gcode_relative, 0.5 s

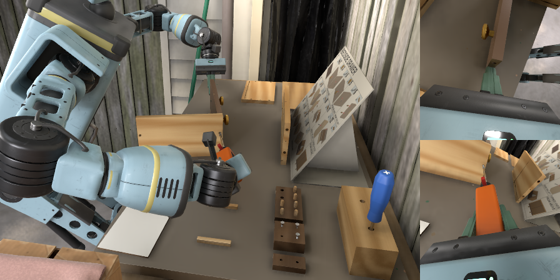R 443 -352 91, 29 87 -41, 85 -4 53, 42. L 463 165 102, -3 -60 -80, -100 5 -1, 0. Base. Camera 312 -1072 551, 10 88 -46, 99 -12 0

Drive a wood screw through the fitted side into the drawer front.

T1 G91 G1 X-0.1 Y1.5 Z0.4 A0.0 B0.0 C0.0 S31.9
